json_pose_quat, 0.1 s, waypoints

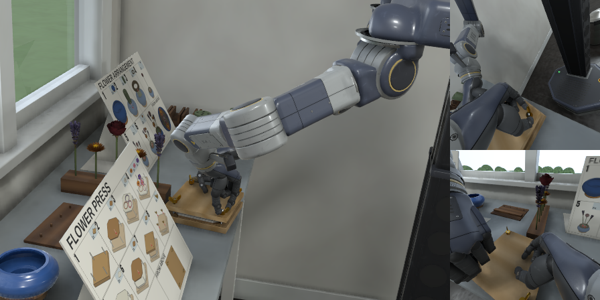R 450 30 56, -9 57 -82, 98 17 1, 10, tips 20 28 123, 17 62 123, 7 44 73, -10 41 65, -21 39 58. L 390 123 63, 0 -1 -100, 48 88 0, 8, tips 16 -30 124, 15 -62 125, 6 -43 74, -10 -40 66, -21 -39 60. Base. Camera 73 1392 730, 23 -90 -37, -96 -28 9
{"right": {"position": [0.450, 0.030, 0.056], "rotation": [0.227, -0.611, -0.732, -0.199], "gripper": 0.010, "thumb": [0.020, 0.028, 0.123], "index": [0.017, 0.062, 0.123], "middle": [0.007, 0.044, 0.073], "ring": [-0.010, 0.041, 0.065], "little": [-0.021, 0.039, 0.058]}, "left": {"position": [0.390, 0.123, 0.063], "rotation": [0.001, 0.248, 0.969, -0.003], "gripper": 0.008, "thumb": [0.016, -0.030, 0.124], "index": [0.015, -0.062, 0.125], "middle": [0.006, -0.043, 0.074], "ring": [-0.010, -0.040, 0.066], "little": [-0.021, -0.039, 0.060]}, "base": [0.000, 0.000, 0.000]}

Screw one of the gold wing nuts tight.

{"right": {"position": [0.448, 0.029, 0.043], "rotation": [0.226, -0.618, -0.729, -0.187], "gripper": 0.020, "thumb": [0.015, 0.022, 0.124], "index": [0.015, 0.072, 0.125], "ring": [-0.010, 0.041, 0.064], "little": [-0.021, 0.039, 0.057]}, "left": {"position": [0.392, 0.123, 0.062], "rotation": [0.000, 0.323, 0.946, 0.002], "gripper": 0.005, "thumb": [0.014, -0.031, 0.124], "index": [0.015, -0.061, 0.125], "ring": [-0.010, -0.040, 0.065]}}
